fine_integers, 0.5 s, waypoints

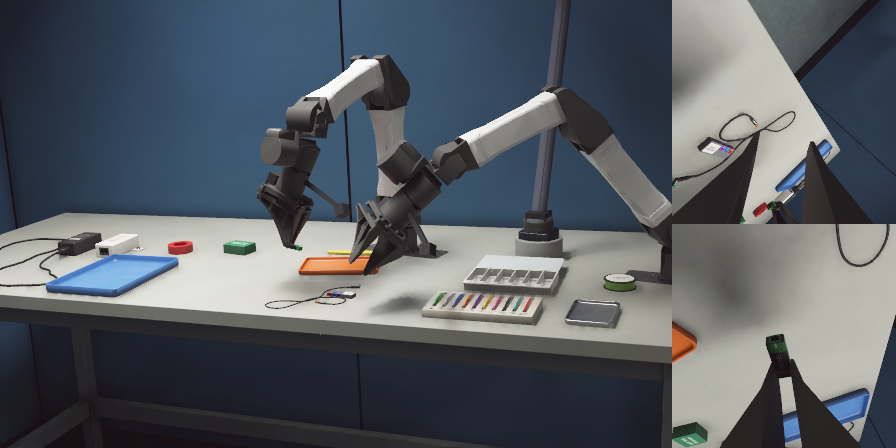R 401 -369 97, 19 -39 -90, 98 13 15, 11. L 468 -160 90, 39 -64 -66, 63 -33 70, 38. Camera 1815 688 527, -81 -54 -22, -54 84 -5
40112,-36876,9668,18220,20188,-2303,1084,46825,-15962,8962,20510,10230,914,3754

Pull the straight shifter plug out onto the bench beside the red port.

27895,-35178,6256,18498,21791,-2198,603,46667,-15787,8773,20607,10191,865,4052
